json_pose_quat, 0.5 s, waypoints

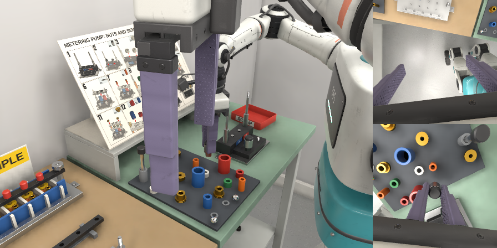R 412 -140 75, 0 0 -100, 57 -82 0, 25. L 330 320 366, 0 0 -100, 0 -100 0, 128. Base. Camera 240 609 549, 27 -84 -47, -95 -31 0
{"right": {"position": [0.412, -0.140, 0.075], "rotation": [0.002, -0.955, -0.297, -0.001], "gripper": 0.025}, "left": {"position": [0.330, 0.320, 0.366], "rotation": [0.001, 1.000, -0.001, 0.000], "gripper": 0.128}, "base": [0.000, 0.000, 0.000]}

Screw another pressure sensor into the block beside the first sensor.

{"right": {"position": [0.381, -0.157, 0.113], "rotation": [-0.001, -0.893, -0.450, 0.001], "gripper": 0.000}}
